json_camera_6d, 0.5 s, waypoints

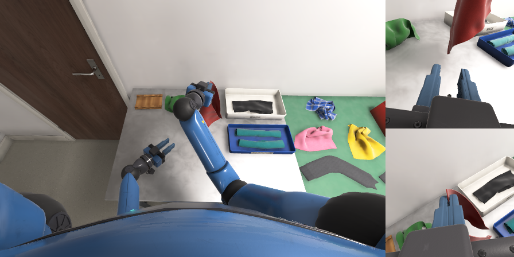R 65 -173 711, 40 -50 76, 89 41 -19, 2. L -113 74 840, 65 -51 57, 74 58 -33, 28. Base. Head 0 60. Camera 894, 0 -50 -87
{"right": {"position": [0.065, -0.173, 0.711], "rotation": [0.217, -0.759, -0.614, 0.890, 0.412, -0.195], "gripper": 0.002}, "left": {"position": [-0.113, 0.074, 0.840], "rotation": [0.159, -0.637, -0.754, 0.744, 0.579, -0.332], "gripper": 0.028}, "base": [0.000, 0.000, 0.000], "head": [-0.001, 1.050]}

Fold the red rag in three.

{"right": {"position": [0.076, -0.184, 0.717], "rotation": [0.337, -0.701, -0.628, 0.719, 0.622, -0.309], "gripper": 0.000}, "left": {"position": [-0.113, 0.074, 0.840], "rotation": [0.159, -0.637, -0.754, 0.744, 0.579, -0.333], "gripper": 0.028}, "base": [0.000, 0.000, 0.000], "head": [-0.001, 1.050]}
